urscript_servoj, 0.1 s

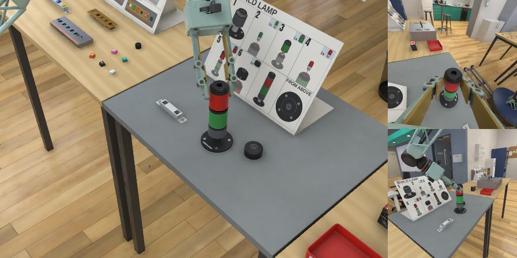R joints 16 56 60 -42 92 -53, 822 -459 185, -52 -54 -66, -72 69 0, 53. Torso joints 78. Base. Camera -48 -996 1009, 59 42 -69, 58 -81 0
servoj([0.2774, 0.9765, 1.0452, -0.7281, 1.6020, -0.9232])
rq_move(179)
set_torso([0.078])
set_base([0.000, 0.000, 0.0000])

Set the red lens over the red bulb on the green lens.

rq_move(160)
set_base([0.000, 0.000, -0.0002])
